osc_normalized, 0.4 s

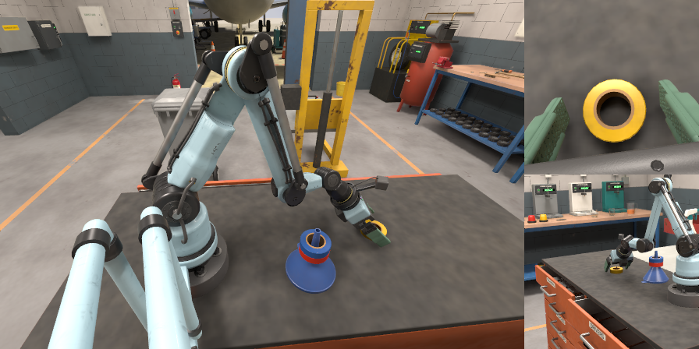R 463 -69 25, 65 -27 -71, -38 -92 1, 94. Camera 32 -358 484, 30 77 -57, 93 -36 0

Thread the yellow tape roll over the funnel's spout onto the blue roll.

[0.008, -0.004, -0.027, -0.001, -0.004, -0.003, -0.09]
